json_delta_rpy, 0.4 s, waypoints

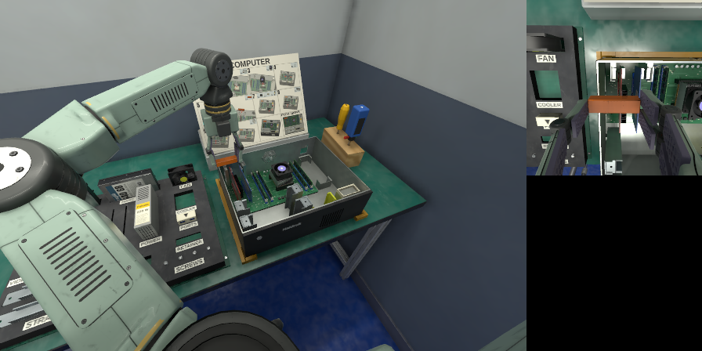R 724 -100 123, -1 0 -100, 1 -100 0, 63. Base. Camera 233 -30 513, 67 -26 -69, -36 -93 0

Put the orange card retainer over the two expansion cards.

{"arm": {"position": {"x": 29.0, "y": -28.6, "z": -28.9}, "rotation": {"roll": -0.1, "pitch": -0.7, "yaw": 0.0}, "grip": 0.41}, "base": {"forward": 0.0, "left": 0.1, "turn_left": 0.0}}
